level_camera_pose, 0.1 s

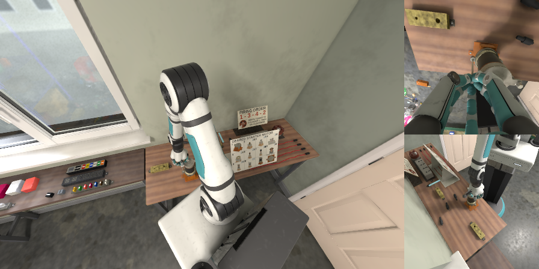R -138 798 428, -1 100 -6, 84 -2 -54, 6, tips 0 -10 146, 10 -3 147, 7 9 147, -6 9 147, -10 -3 147. Base. Camera 1008, 0 76 64, 100 0 0
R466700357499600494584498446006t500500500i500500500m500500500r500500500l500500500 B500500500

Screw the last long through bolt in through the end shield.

R466700357499600494584498446009t500498500i502499499m501502500r499502500l499500500
